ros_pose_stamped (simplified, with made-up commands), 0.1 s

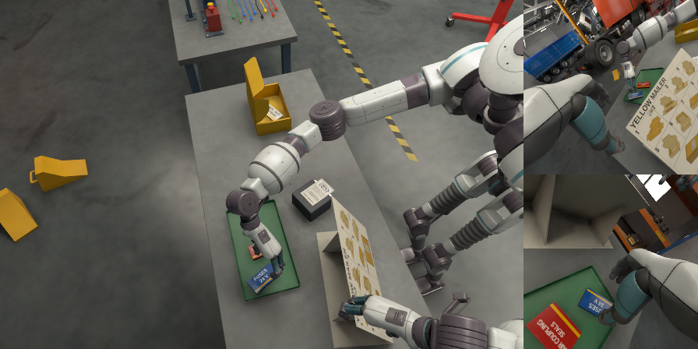R 852 101 916, 15 10 -98, -45 89 2, 78, tips 21 9 153, 29 108 155, 6 108 155. L 649 422 1164, 13 -12 -98, -76 63 -17, 90, tips 21 -3 153, 30 -113 155, 6 -113 154. Base. Camera 893 621 2149, -7 -58 -81, -97 22 -8
right_pose: {position: {x: 0.8519, y: 0.1007, z: 0.9163}, orientation: {x: -0.231, y: 0.969, z: 0.033, w: 0.086}}
right_gripper: {position: 0.0785}
right_thumb: {thumb_x: 0.0208, thumb_y: 0.0088, thumb_z: 0.1532}
right_index: {index_x: 0.0294, index_y: 0.1075, index_z: 0.1547}
right_middle: {middle_x: 0.0055, middle_y: 0.1077, middle_z: 0.1549}
left_pose: {position: {x: 0.6490, y: 0.4223, z: 1.1637}, orientation: {x: -0.422, y: 0.902, z: -0.080, w: 0.035}}
left_gripper: {position: 0.0896}
left_thumb: {thumb_x: 0.0213, thumb_y: -0.0030, thumb_z: 0.1529}
left_index: {index_x: 0.0300, index_y: -0.1128, index_z: 0.1546}
left_middle: {middle_x: 0.0056, middle_y: -0.1132, middle_z: 0.1544}
base: {forward: 0.0000, left: 0.0000, turn_left: 0.000}

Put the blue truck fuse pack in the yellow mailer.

right_pose: {position: {x: 0.8560, y: 0.1101, z: 0.8963}, orientation: {x: -0.247, y: 0.964, z: 0.031, w: 0.091}}
right_gripper: {position: 0.0789}
right_thumb: {thumb_x: 0.0209, thumb_y: 0.0084, thumb_z: 0.1532}
right_index: {index_x: 0.0294, index_y: 0.1077, index_z: 0.1547}
right_middle: {middle_x: 0.0055, middle_y: 0.1079, middle_z: 0.1549}
left_pose: {position: {x: 0.6491, y: 0.4216, z: 1.1646}, orientation: {x: -0.422, y: 0.902, z: -0.082, w: 0.036}}
left_gripper: {position: 0.0898}
left_thumb: {thumb_x: 0.0212, thumb_y: -0.0029, thumb_z: 0.1529}
left_index: {index_x: 0.0300, index_y: -0.1130, index_z: 0.1546}
left_middle: {middle_x: 0.0056, middle_y: -0.1138, middle_z: 0.1544}
base: {forward: -0.0001, left: 0.0000, turn_left: 0.000}
